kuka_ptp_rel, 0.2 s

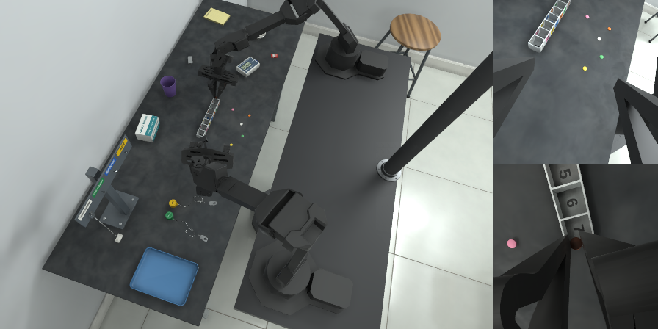R joints 35 44 68 15 60 118, 493 -109 46, 0 28 -96, 100 0 -1, 9. L joints 23 4 120 67 46 79, 393 186 184, 14 -77 -62, -98 -20 2, 66. Camera 180 661 1073, 9 -45 -89, -95 -31 6

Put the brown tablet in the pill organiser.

R: PTP_REL {A1 0.13, A2 1.19, A3 -0.30, A4 0.32, A5 -0.70, A6 -0.45}
R: GRIP(7.2)
